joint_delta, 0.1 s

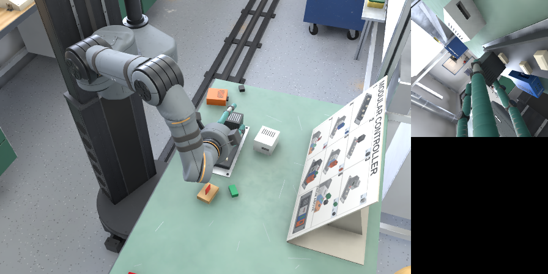R joints 54 -56 67 95 35 93 -101, 420 139 87, -39 86 -34, 14 -31 -94, 67. Torso joints 791. Camera 981 -504 934, -49 47 -74, 71 71 -3

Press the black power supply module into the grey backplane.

R501501504498499506491516
